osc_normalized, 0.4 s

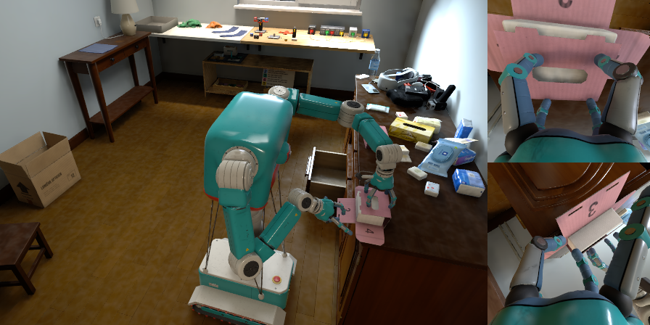R 393 -62 33, 70 42 -57, 48 30 82, 17, tips 0 -15 123, 99 0 106, 0 16 123, -95 0 110. L 528 41 72, 6 4 -100, -79 61 -2, 96, tips 0 55 123, 54 0 123, 0 -55 123, -54 0 123. Base. Camera 299 -1031 924, -24 78 -58, 96 29 0

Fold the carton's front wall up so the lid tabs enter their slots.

[-0.148, 0.355, -0.256, 0.125, -0.110, -0.514, 0.73, 0.000, 0.000, 0.000, 0.000, 0.000, 0.000, 0.000, 0.000, 0.000, 0.000, 0.000, 0.000, 0.001, -0.001, -0.002, 0.000, 0.000, 0.000, -0.51, 0.000, 0.000, 0.000, 0.000, 0.000, 0.000, 0.000, 0.000, 0.000, 0.000, 0.000, 0.000, 0.000, 0.000, 0.000]
